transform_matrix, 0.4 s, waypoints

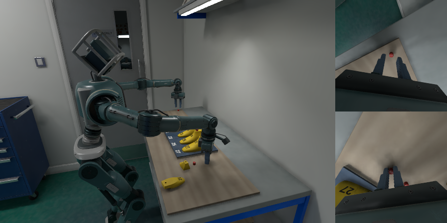R 486 -441 23, 0 0 -100, -63 -78 0, 13. L 631 303 55, 0 0 -100, 70 -71 0, 31. Base. Camera 69 -1115 579, 29 89 -35, 95 -32 -4
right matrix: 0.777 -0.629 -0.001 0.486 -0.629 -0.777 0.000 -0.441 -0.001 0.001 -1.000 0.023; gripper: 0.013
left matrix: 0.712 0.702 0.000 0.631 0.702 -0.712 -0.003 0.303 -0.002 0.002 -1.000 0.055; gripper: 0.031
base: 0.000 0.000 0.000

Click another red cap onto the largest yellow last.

right matrix: 0.779 -0.627 -0.002 0.492 -0.627 -0.779 -0.009 -0.420 0.004 0.008 -1.000 0.083; gripper: 0.000
left matrix: 0.712 0.702 0.000 0.631 0.702 -0.712 -0.003 0.302 -0.002 0.002 -1.000 0.055
base: 0.000 0.000 -0.001
